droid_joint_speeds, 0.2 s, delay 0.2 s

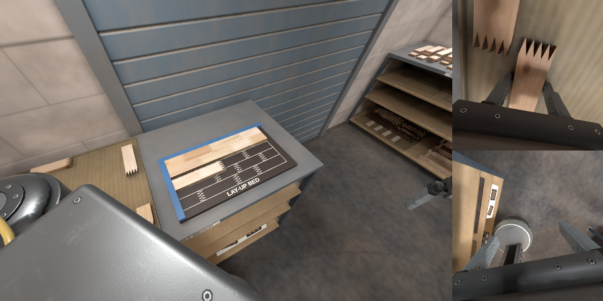R joints 119 42 -122 108 -73 17 152, 506 -330 231, 0 0 -100, 0 -100 0, 110. L joints 89 116 -125 68 -56 13 -76, 8 801 21, 0 0 -100, 86 -52 0, 58. Torso joints 803. Base. Head 29 49. Camera 119 38 647, 58 32 -75, 48 -88 0

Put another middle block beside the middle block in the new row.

[0.00, 0.00, 0.00, 0.00, 0.00, 0.00, 0.00, 0.00, -0.03, 0.01, 0.04, 0.02, -0.02, 0.00, 0.00, 0.70, 0.000, 0.000, 0.000, 0.00, 0.00, 0.00]
